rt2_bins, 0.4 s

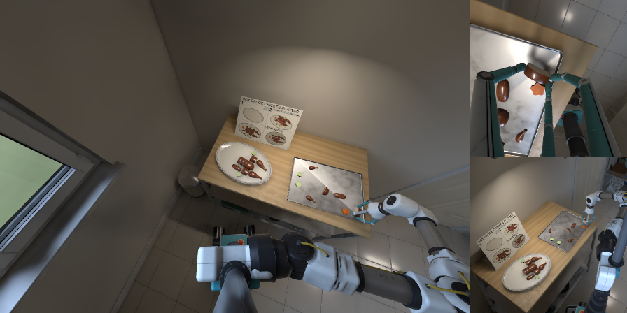R 188 -722 38, 0 0 -100, -83 56 0, 39, tips 0 -60 201, 8 4 200, -7 4 200. Base. Camera 58 -16 1036, 49 -1 -87, -4 -100 -1

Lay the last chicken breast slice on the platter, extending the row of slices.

0 128 129 134 128 128 128 220 128 128 128 128 128 128 128 128 128 128 128 128
